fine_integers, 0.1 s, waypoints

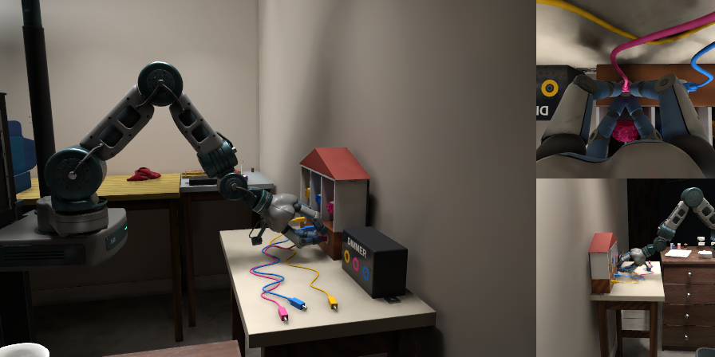R 712 -42 62, 85 10 -51, 28 74 61, 13, tips 0 -21 156, 22 0 155, 0 11 157, -13 0 158. Base. Camera 514 -1008 371, 7 98 -17, 100 -7 0
71221,-4203,6230,7068,20340,5345,1330,0,-2086,15574,2190,0,15537,0,1144,15704,-1324,0,15751,0,0,0

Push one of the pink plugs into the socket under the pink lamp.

69325,-4469,7535,7065,20317,5386,4031,0,-3357,15708,2916,0,15655,0,2546,15741,-2624,0,15787,0,0,0
